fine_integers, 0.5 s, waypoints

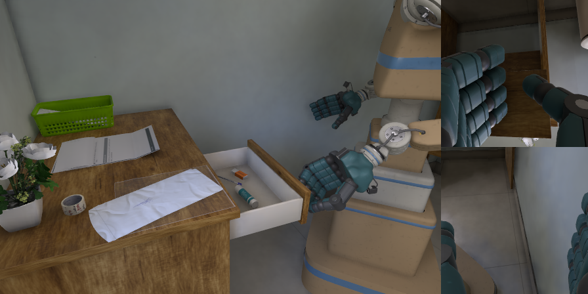R 275 -262 650, 71 50 -50, 60 -80 4, 156, tips 0 -96 181, 43 93 184, 14 93 184, -14 93 184, -43 93 184. L 230 465 657, 64 44 -63, -56 83 1, 21, tips 0 25 180, 43 -22 184, 14 -22 184, -14 -22 184, -43 -22 184. Camera 182 1156 1137, 39 -81 -44, -91 -42 -2
27534,-26224,65011,-23603,-8123,-13899,15640,0,-9583,18063,4273,9286,18367,1424,9286,18367,-1424,9286,18367,-4273,9286,18367,23000,46479,65658,-6586,21752,3247,2117,0,2453,18008,4273,-2244,18366,1424,-2245,18366,-1425,-2244,18366,-4273,-2245,18366

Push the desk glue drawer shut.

27542,-26214,65007,-23627,-8130,-13874,15640,0,-9581,18064,4273,9284,18368,1424,9284,18368,-1424,9284,18368,-4273,9284,18368,26841,50025,65537,-6777,21234,3515,2131,0,2468,18001,4273,-2202,18362,1424,-2243,18342,-1424,-2202,18362,-4273,-2202,18362
